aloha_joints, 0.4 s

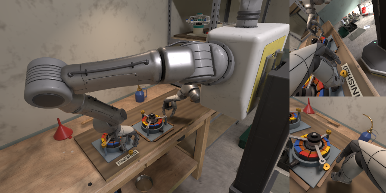R joints 10 35 -59 126 0 -67 68, 432 -63 76, -5 27 -96, 98 18 0, 19, tips 14 26 134, 17 75 136, 7 47 80, -11 43 71. L joints 64 77 -115 126 91 -12 -49, 382 288 68, 0 -1 -100, 0 100 -1, 39, tips 14 -23 134, 25 -78 135, 7 -78 136, -11 -43 71. Torso joints 933. Base. Camera -173 654 709, 67 -58 -47, -67 -74 -4
[1.124, 1.347, -2.011, 2.199, 1.585, -0.205, -0.854, 0.37, 0.014, -0.023, 0.134, 0.025, -0.078, 0.135, 0.007, -0.078, 0.136, -0.011, -0.043, 0.071, 0.173, 0.613, -1.036, 2.200, 0.000, -1.177, 1.180, 0.18, 0.014, 0.026, 0.134, 0.017, 0.075, 0.136, 0.007, 0.047, 0.080, -0.011, 0.043, 0.071, 0.933, 0.000, 0.000, 0.000]

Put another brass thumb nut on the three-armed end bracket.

[1.124, 1.347, -2.011, 2.199, 1.585, -0.205, -0.854, 0.37, 0.014, -0.023, 0.134, 0.025, -0.078, 0.135, 0.007, -0.078, 0.136, -0.011, -0.043, 0.071, 0.181, 0.603, -1.040, 2.177, 0.006, -1.163, 1.173, 0.18, 0.015, 0.027, 0.134, 0.016, 0.075, 0.135, 0.007, 0.048, 0.081, -0.011, 0.044, 0.071, 0.933, 0.000, 0.000, 0.000]
